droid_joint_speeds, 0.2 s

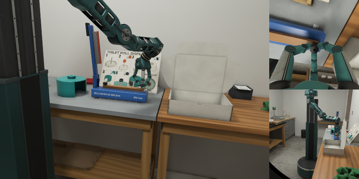R joints -57 46 42 39 -99 76, 303 463 102, 0 0 -100, 96 -29 0, 21, tips 0 -19 151, 17 10 152, -16 9 152. Torso joints 796. Base. Camera 490 -659 373, -19 95 -26, 98 21 4

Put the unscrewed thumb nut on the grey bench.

[0.04, -0.36, 0.84, 0.10, -0.10, 0.64, 0.96, 0.000, 0.000, 0.000, 0.000, 0.000, 0.000, 0.000, 0.000, 0.000, 0.000, 0.000, 0.000, 0.00]
